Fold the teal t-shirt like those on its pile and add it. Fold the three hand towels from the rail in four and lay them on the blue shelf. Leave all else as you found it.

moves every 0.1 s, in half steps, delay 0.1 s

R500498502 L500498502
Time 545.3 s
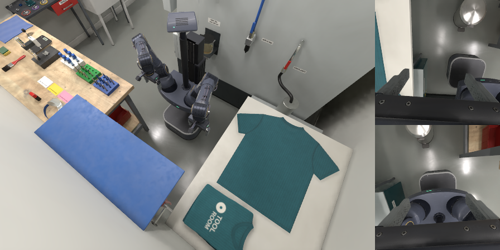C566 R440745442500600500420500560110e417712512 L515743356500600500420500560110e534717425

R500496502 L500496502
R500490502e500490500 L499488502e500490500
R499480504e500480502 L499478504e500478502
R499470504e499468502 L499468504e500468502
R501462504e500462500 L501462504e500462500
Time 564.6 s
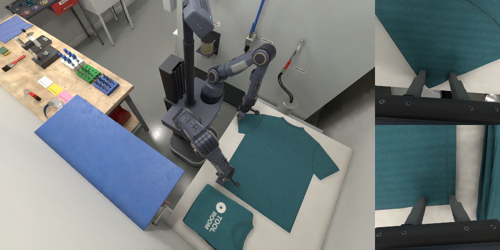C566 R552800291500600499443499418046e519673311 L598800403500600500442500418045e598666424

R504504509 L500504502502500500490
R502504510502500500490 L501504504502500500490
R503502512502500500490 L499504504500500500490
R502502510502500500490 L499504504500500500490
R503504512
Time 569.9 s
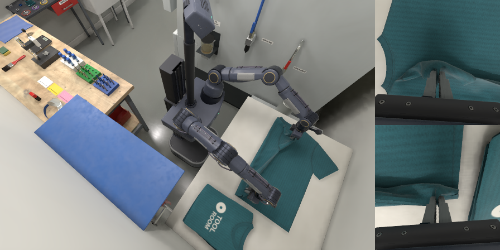C566 R588787270477596517442500419005e544702306 L672776351510599493442500419005e617695413

R509520494501500504500 L523548484497500497500
R507520494503500503500 L518546488
R503516497503500503500 L514540491
R502514500 L511536493500500498500
R502512500500500502500 L507530496
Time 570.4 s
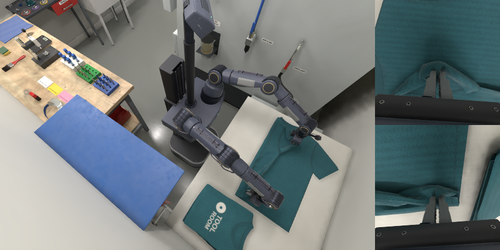C566 R590793268473594519442500419005e548714306 L678789347511599492442500419005e619708407

R500508500 L504524499497500497500
R499506502 L502516500
R499502502 L500508502
hold
L499500502
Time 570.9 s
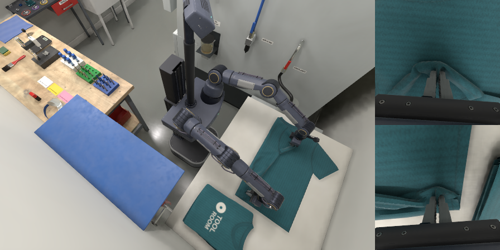C566 R591795268472594520442500419005e550718306 L679794346513599491442500419005e620712406

R499498502
hold
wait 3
R497498503
hold
hold
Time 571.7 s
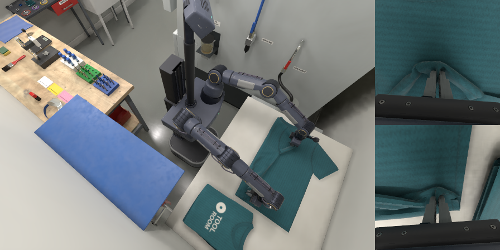C566 R591795268472594520442500419005e550718306 L679795346513599491442500419005e620712406

R495494505500500502500 L493490506
R491490506 L488480509502500501500
R487482507503500503500 L481462515503500503500
R484478510503500503500 L474452519503500503500
R480476513503500505500 L467442524503500503500
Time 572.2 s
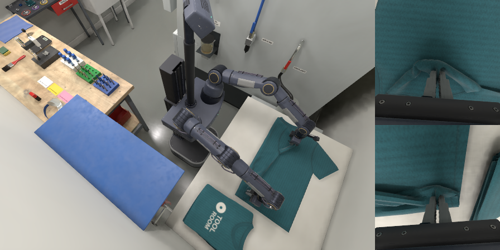C566 R590793268471593521442500419005e549717306 L677790348512599492442500418005e620708407

R476474514503500505500 L460440530503500505500
R475474514505500505500 L456442533503500505500e491442533
R475478516506500507500 L454444533503500505500e493448532
R475482516506500507500 L452450534504500507500
R473486517504500507500 L453456536506500507500
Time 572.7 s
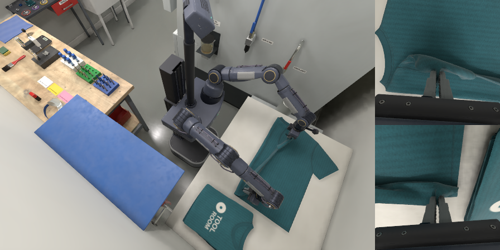C566 R584788272466591524442500419005e547710306 L666775355508600495442500418005e617691416

R470486519503500505500 L449460537506500509500
R470488521503500505500 L446464539507500511500
R470490519503500505500 L444466542509500512500
R470492519506500507500 L442468542511500514500
R468494522 L438474543512500516500
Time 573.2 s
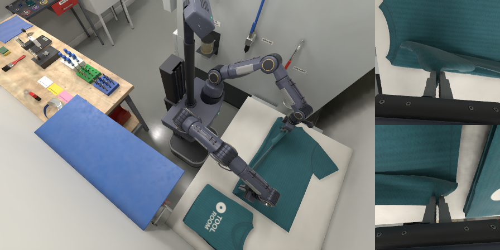C566 R577785276461588527442500419005e544703306 L653766364499600501442500418005e612680424

R470496521503500503500 L438480543512500516500
R472500521 L439488545512500518500
R474506520 L442498542512500518500
R477508518 L451506536510500516500
R481508515 L458510530509500512500
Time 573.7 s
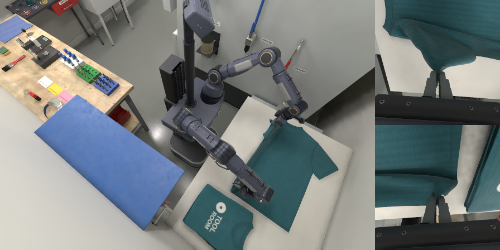C566 R570785281459587529442500418005e540696306 L638763375485598511442500419005e609673429

R486506509 L469508524506500509500
R491504506 L479506515503500505500
hold
R497498503 L497500503500500502500
hold
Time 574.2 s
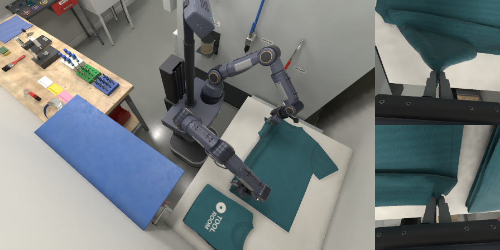C566 R568787282459587529442500419005e539694306 L633765379479597515442500419005e608673430

R499498502
hold
hold
hold
hold
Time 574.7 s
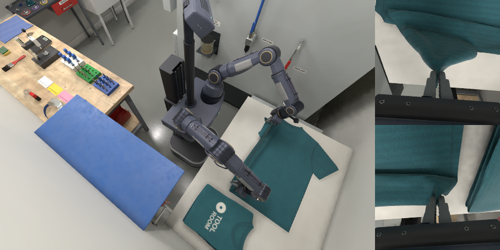C566 R568787283459587529442500419005e539694306 L633765379479597515442500419005e609673430

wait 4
R499492502500500502500 L499488502
R499482502 L499476502502500501500
R497472503502500501500 L497458503
R497464503503500503500 L493448504503500503500
R495462503503500505500 L489442507503500503500
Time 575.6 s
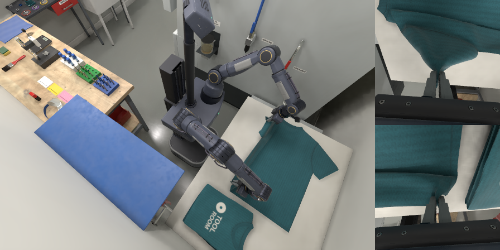C566 R568784283459586530442500419005e538693307 L633761379478596516442500419005e608672431

R495464505503500505500 L488444509503500505500
R491472506503500505500 L484456512503500505500
R490476509503498505500 L483464514503500505500
R490484509503500505500 L481478515503500505500
R488492509503500503500 L477488518503500505500
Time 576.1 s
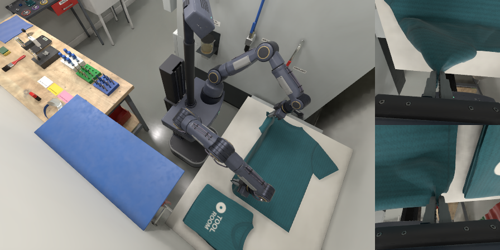C566 R566776284455583532442500418005e538691308 L629748381474595518442500419005e604668433

R482502512 L469502524
R477510516 L461514528
R481516515 L469524524
R488520509 L483528514
R495524503 L497534505
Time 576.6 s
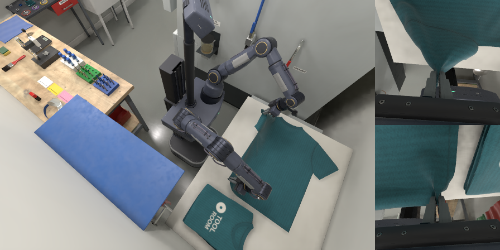C566 R562777287453582533442500418005e536689308 L622750386472594520442500419005e602665437

R498524500 L504538499
R504524499 L507540496
R506522499 L509534494
R504516499 L511526493
R501508498 L509516494
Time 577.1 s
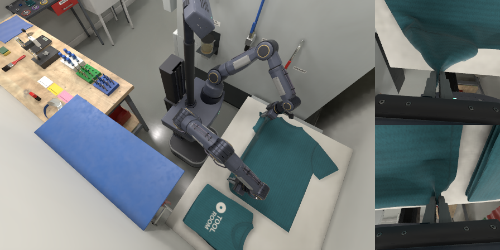C566 R563784286453582533442500418005e538692307 L623760385472594520442500418005e605668434

R500504500 L503508497
R500500500 L500502500
hold
hold
hold
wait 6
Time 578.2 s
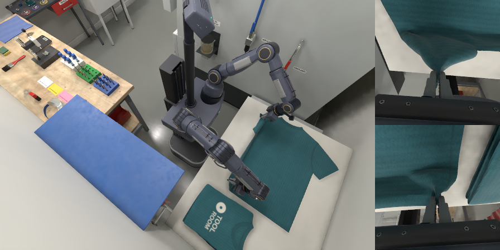C566 R563785286453582533442500418005e538694307 L624762385472594520442500419005e606669433

R500498500 L503498497e508508500
R501498498 L511498493
R507496494500500502500 L522500487500500498500
R510496491 L528502481
R516496488503500503500 L537506473500500498500
R518496488 L544508469497500497500
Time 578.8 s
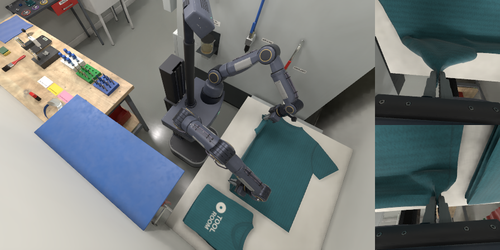C566 R565785285453581533442500418005e540696306 L628762382473594520442500419005e608672431

R519496485503500503500 L548508468
R517496486 L546510469497500497500
R517498486501500504500 L548514466496500493500
R518500488 L548516466493500489500
R520502487500500500500 L546520467491500488500
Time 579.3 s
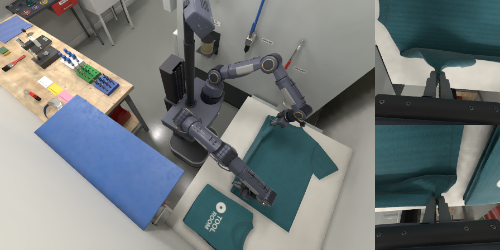C566 R570784281450579535442500418005e544704306 L641765373476595518442500418005e613681423

R520502487497500497500 L546524469491500488500
R518506488497500495500 L544528469491500488500
R518510488497500495500 L543530472491500488500
R518512488497500495500 L541534472491500490500
R516512490497500495500 L539536472491500490500
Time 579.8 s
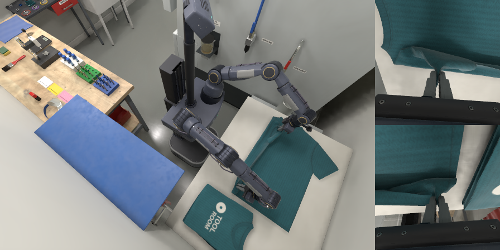C566 R575786277452581534442500418005e547711306 L653772365485598511442500418005e615688417

R514514491495500495500 L537538475493500489500
R513516493495500495500 L534538478494500491500
R513516493497500495500 L532544478494500491500
R511518493497500495500 L530546479494500491500
R509520494497500495500 L526546481494500491500
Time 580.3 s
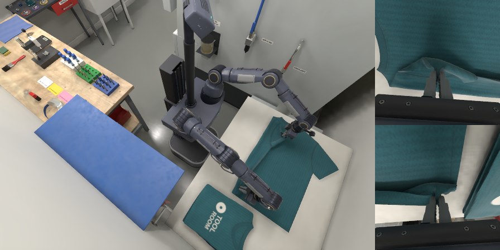C566 R579790274456584531442500419005e549717306 L662782358493600505442500418005e618698412

R507518494 L525544484494500493500
R505518497497500497500 L520540487494500493500
R504514499 L514534491497500495500
R502510500497500497500 L509524496497500495500
L505514497
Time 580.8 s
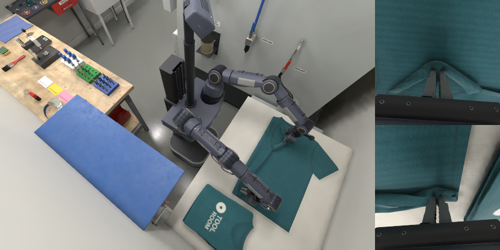C566 R582795272459586530442500419005e550722306 L669793353499600501442500418005e620707408

R497500503
hold
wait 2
L499500502
hold
hold
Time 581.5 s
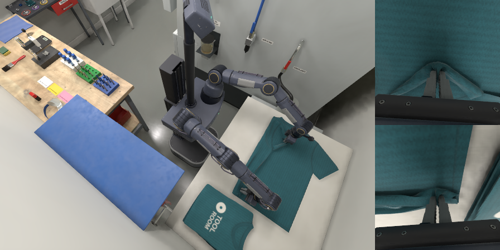C566 R582796272459587529442500419005e550722306 L669795353500600500442500418005e620709408

R499500502 L500498500
R499498502500500498503 L502498500500500500503
R500498500497500497500 L503498497
R501496498497500495507 L505496497500500500506
R503496497497498495500 L507494496
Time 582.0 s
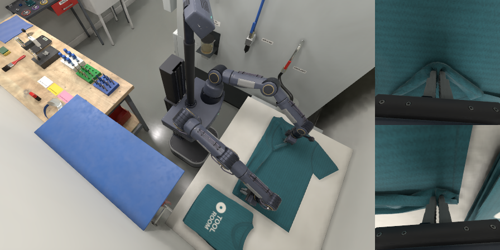C566 R582796272460587529442500419005e550721306 L670795352500600500442500418005e620710407

R504494493495500495519 L507496496500500498512
R506494490494500493500 L509496494
R509494486491500490512 L513494493497500497513
R510492481491500488500 L512492491495500495500
R510488481491500486505 L509490494494500493505
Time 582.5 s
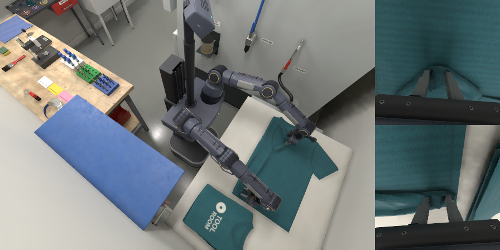C566 R584795269466591524442500418036e548718305 L673794350501600500442500418036e620714405

R506486488491500486500 L505486497
R500480498491500486500 L499478502
R499466502489500486500 L495468505
R497456505489500486503 L493458506
R497452505491500486500 L491454506
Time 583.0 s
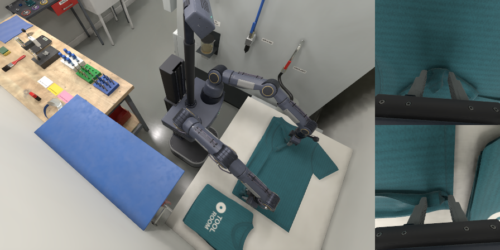C566 R586791266477596516442500418041e544705305 L674790349504600497442500418041e619710406

R497454503493500487500 L490456509500500500503
R497464503494500491500 L490466509
R497476503 L493478506
R499488502
hold
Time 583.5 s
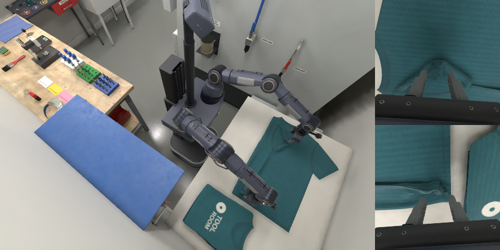C566 R585781267486598510442500418044e538692307 L673781351504600497442500418044e618703408

hold
hold
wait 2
R494504508498500499496e490498494 L492504508500500500495
R487510513497500497487e485488495 L483510516500500500484
R478518521497500495500 L475518524
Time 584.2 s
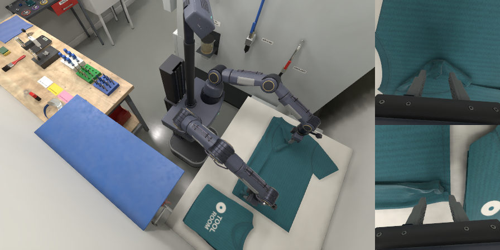C566 R585781267486598510442500418044e537692307 L672781351504600497442500418044e618702409

R473526527496500493484 L471524527500500498479e504478528
R473534527494500493500 L471532527e505486523
R478536521494500491497 L476536522500500500496
R487538515494500491500 L483538514498500500500
R491540512493500489500 L490542509498500499500
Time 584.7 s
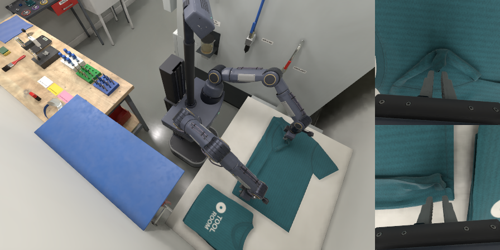C566 R580788272491599506442500418018e532686307 L666788356505600497442501418014e619697414

R494538508494500491500 L495538505497500497500
R495534505494500491500 L497536505
R499524502494500493500 L499524502497500497500
R499516502 L498516500
R500506500 L500506500
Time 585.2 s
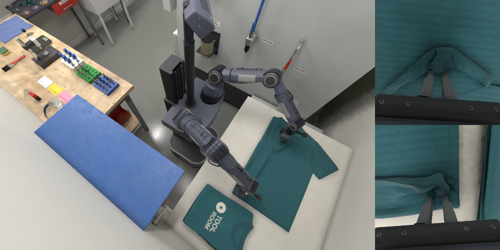C566 R578798274499600501442500418018e531686306 L665798357507600495442500418014e620699414

R503502497500500498500 L505502497500500498500
R508498492 L512498491497500497500
R512498489 L516498488497500495500
R515498484 L521498485497500495500
R515500484 L525498482497500495500
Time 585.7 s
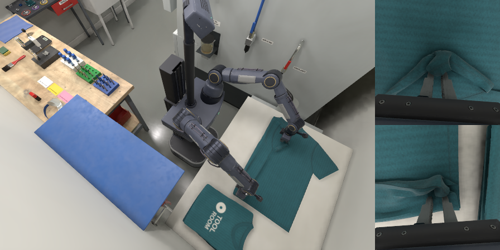C566 R580799272500600500442500418018e531688306 L667799356509599494442500418014e620701413

R516500482 L526498480494500493500
R516498482 L524498480494500493500
R516498482 L526496481494500493500
R516498482 L526498481494500493500
R516500482 L526498481496500493500
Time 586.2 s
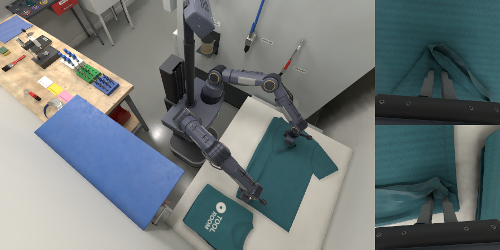C566 R584799267500600500442500418018e534692304 L674799350515598490442500418014e620705411

R516498480 L526498481496500493500
R516500482 L524498480494500493500
R516498482 L525498482494500493500
R516498482 L525498482494500493500
R516498480 L526498481496500493500
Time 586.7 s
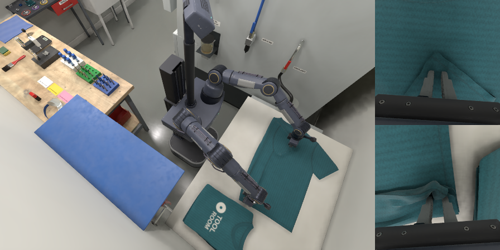C566 R589799262500600500442500418018e537698303 L681799345520597486442500418014e621711408

R516500482 L526498481497500495500
R515500484 L525498482495500495500
R513498487 L521498485495500495500
R511498487 L516498490497500495500
R508498492 L511498493
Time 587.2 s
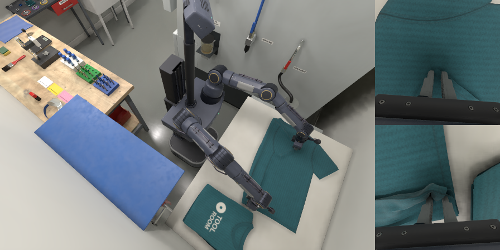C566 R593799257500600500442500418018e539704302 L688798340525595482442500418014e620720404

R505496495500500500503 L507496496497500497503
R502486500 L502486501
R500472500500500500506 L499470506500500498507
R499458502 L496456511
R497450503500500500505 L491450516502500501506
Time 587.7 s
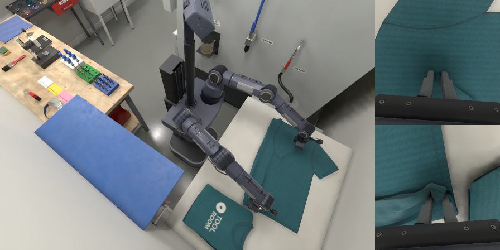C566 R595797255500600500442500418024e540705302 L690796339527595481442500418020e620720404

R494450508 L489450523503500505500
R490452511500500500505 L486454528506500509506
R482452519 L481456533507500511500
R477456524 L476460536507500511503
R477464524 L475468535506500509500
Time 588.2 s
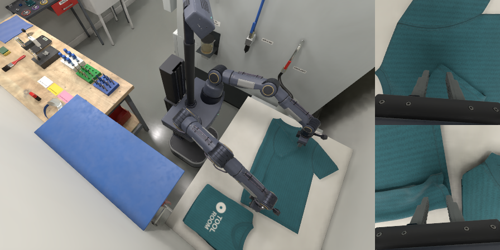C566 R593785257500600500442500418034e537696304 L687784344522596485442500418032e620710407

R480474519 L480478527506500507500
R488486511 L489490515
R495494505500500500503 L496496507
hold
hold
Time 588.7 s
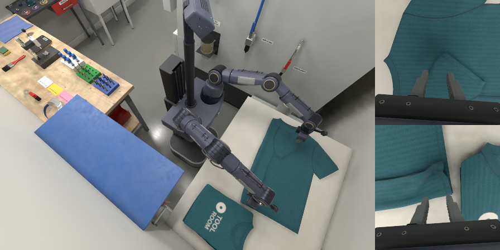C566 R589780261500600500442500418034e533689306 L684780349517598488442500419035e620703411

hold
hold
R499500504 L492498508
R500502510500498500505 L486498518500498502504
R502504518500496500500 L476498530501498504500
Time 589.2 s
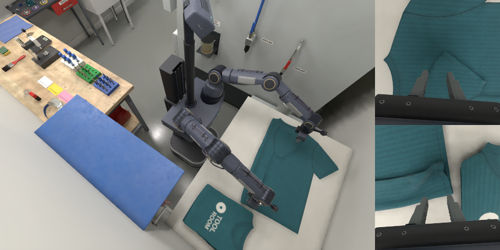C566 R589780261500600500442500418042e533689306 L683780350517598488442501418035e620702411

R505506521498494500505 L470500540503498505507
R508510525498494500500 L464502549503498505500
R506514527500492500505 L459506553504498507511
R506516525500492500500 L459508553504496507500e500470537
R504518524500492500504 L459510553506496507503
